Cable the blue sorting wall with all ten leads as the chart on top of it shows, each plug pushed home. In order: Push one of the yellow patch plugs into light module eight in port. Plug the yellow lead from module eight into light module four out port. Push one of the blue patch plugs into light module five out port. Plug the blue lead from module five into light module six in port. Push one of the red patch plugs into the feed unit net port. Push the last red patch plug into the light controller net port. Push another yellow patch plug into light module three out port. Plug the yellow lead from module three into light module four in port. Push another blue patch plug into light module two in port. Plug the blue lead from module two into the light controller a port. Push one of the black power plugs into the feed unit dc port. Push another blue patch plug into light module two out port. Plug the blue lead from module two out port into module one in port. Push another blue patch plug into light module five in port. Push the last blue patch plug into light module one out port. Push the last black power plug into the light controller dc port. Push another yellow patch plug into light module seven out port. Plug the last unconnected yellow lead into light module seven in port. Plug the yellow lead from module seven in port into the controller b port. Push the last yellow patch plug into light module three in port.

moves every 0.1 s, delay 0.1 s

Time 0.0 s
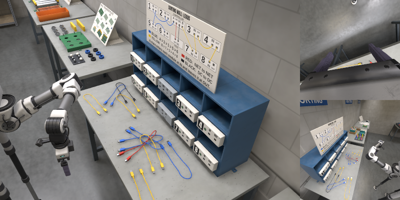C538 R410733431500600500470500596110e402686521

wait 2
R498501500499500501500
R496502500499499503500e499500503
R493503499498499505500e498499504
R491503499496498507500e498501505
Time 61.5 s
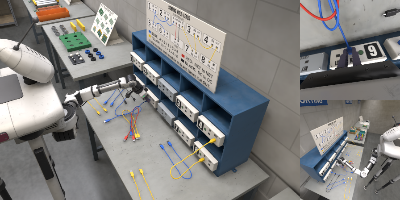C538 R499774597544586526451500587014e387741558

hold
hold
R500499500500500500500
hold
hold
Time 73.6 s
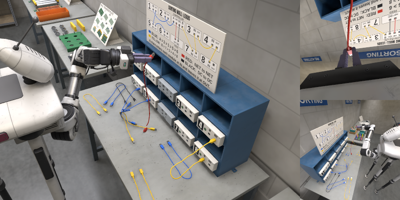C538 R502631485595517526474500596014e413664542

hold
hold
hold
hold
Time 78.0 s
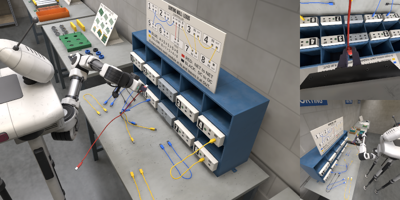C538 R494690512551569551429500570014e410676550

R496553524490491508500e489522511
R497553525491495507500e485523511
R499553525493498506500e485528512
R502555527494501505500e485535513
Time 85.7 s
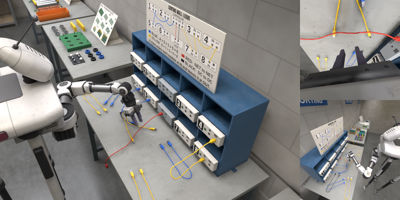C538 R484766529530592476563500578032e378724558

R483499476503536503500e512500503
R482498476503535502500e513498502
R482498476504535501500e514496502
R482500476504535501500e514497503
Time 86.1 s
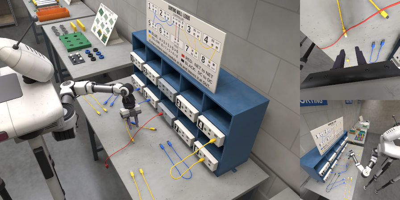C538 R477765519513594469592500538032e382724559

R483499476504536501500e517496503
R482499476504536500500e517497502
R482499476504535500500e515497503
R482500476504535499500e516497502
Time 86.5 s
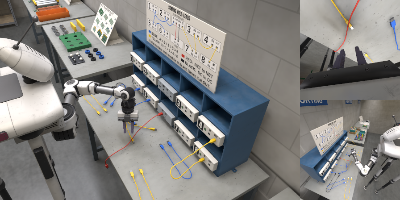C538 R470765510498596472599499489032e388723560

R483499476504535499500
R483498477503533499500
R485500480502529499500
R488499484502523499500
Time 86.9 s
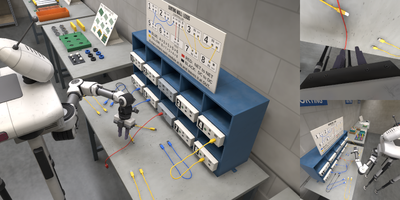C538 R463764500487597480583500445032e395722561

R492499489501516499500
R495500494501510499500e505497500
R498500497500505499500
R499500498500502500500
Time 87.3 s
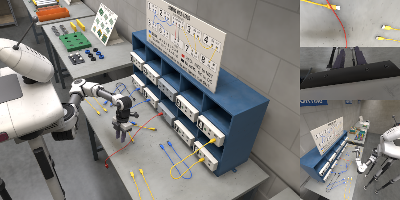C538 R460764497485598485570500428032e399722561

hold
hold
R500500500500500500500
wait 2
B499501500
B492505500
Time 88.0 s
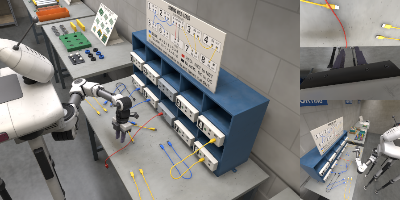C538 R460764496485598485569500428032e399722561

B485509499
B483510499
hold
hold
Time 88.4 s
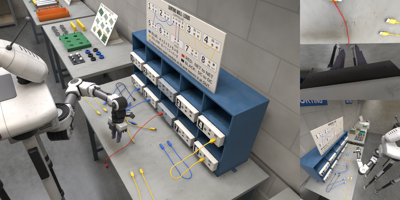C538 R453764496485598485569500428032e394722561

hold
hold
hold
hold
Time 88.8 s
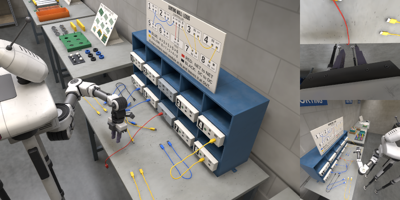C538 R454764496485598485569500428032e393722561

hold
R496505497
R493510495
R494519496
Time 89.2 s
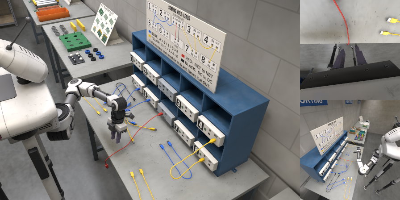C538 R453765495485598485569500428032e393722561

R498524499
R500522500
R500514500
R500508500
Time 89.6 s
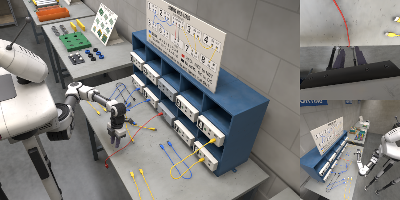C538 R452774495485598485569500428032e392727561

R500504500
R500502500
hold
hold
hold
